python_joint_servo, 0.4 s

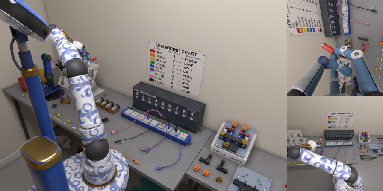R joints -66 21 5 61 -44 96 -74, 385 386 1322, 63 -22 -74, -54 56 -63, 14, tips 0 28 102, 8 1 143, -8 2 144. Torso joints 570. Base. Camera -380 -597 1841, 67 52 -53, 62 -79 1
arm.servo_j([-1.153, 0.375, 0.091, 1.063, -0.772, 1.672, -1.298])
arm.gripper.move(0.014)
arm.move_thumb(0.000, 0.028, 0.102)
arm.move_index(0.008, 0.001, 0.143)
arm.move_middle(-0.008, 0.002, 0.144)
torso.move(0.570)
base.move(0.000, 0.000, 0.000)

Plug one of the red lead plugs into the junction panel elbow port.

arm.servo_j([-1.162, 0.403, 0.090, 1.041, -0.793, 1.706, -1.330])
arm.gripper.move(0.000)
arm.move_index(-0.004, 0.000, 0.137)
arm.move_middle(0.004, 0.000, 0.137)
